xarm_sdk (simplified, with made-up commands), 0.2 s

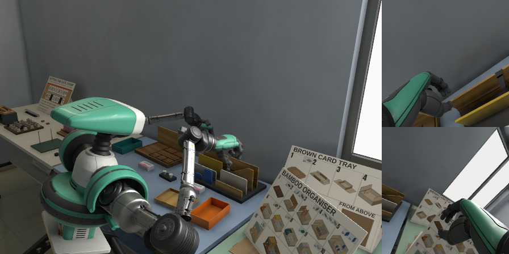R 497 -261 1097, 49 0 -87, 87 0 49, 20, tips 15 30 125, 24 64 126, 6 65 125, -10 40 66, -22 39 59. L 740 270 925, 12 5 -99, -95 -29 -13, 18, tips 15 -30 125, 24 -63 126, 6 -63 126, -10 -40 66, -21 -39 59. Base. Camera -199 -1136 1605, 48 81 -33, 86 -51 1
right.set_servo_cartesian([497.2, -261.5, 1097.0, 150.6, 0.0, 89.8])
right.set_gripper_position(177)
right.move_thumb(14.6, 29.5, 124.7)
right.move_index(23.9, 64.3, 125.7)
right.move_middle(6.4, 64.7, 125.2)
right.move_ring(-10.1, 40.0, 65.8)
right.move_little(-21.8, 38.8, 59.4)
left.set_servo_cartesian([740.0, 269.6, 924.7, -172.6, 0.7, -73.0])
left.set_gripper_position(157)
left.move_thumb(15.2, -30.3, 124.9)
left.move_index(23.7, -63.1, 125.8)
left.move_middle(6.5, -63.0, 125.8)
left.move_ring(-10.1, -40.0, 66.0)
left.move_little(-21.0, -39.2, 59.5)
base.move(0.0, 0.0, 0.0)

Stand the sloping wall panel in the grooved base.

right.set_servo_cartesian([497.4, -261.4, 1097.4, 150.6, 0.0, 89.9])
right.set_gripper_position(174)
right.move_thumb(14.6, 29.6, 124.7)
right.move_index(23.9, 64.3, 125.8)
right.move_middle(6.4, 64.4, 125.9)
right.move_ring(-10.2, 40.0, 65.8)
right.move_little(-21.3, 39.3, 59.1)
left.set_servo_cartesian([749.1, 205.1, 921.4, -171.5, 0.3, -73.5])
left.set_gripper_position(160)
left.move_thumb(15.2, -29.7, 124.8)
left.move_index(24.2, -63.3, 125.8)
left.move_middle(6.5, -63.1, 125.8)
left.move_ring(-10.2, -40.2, 65.6)
left.move_little(-21.3, -39.2, 58.8)
base.move(0.0, -0.1, 0.0)
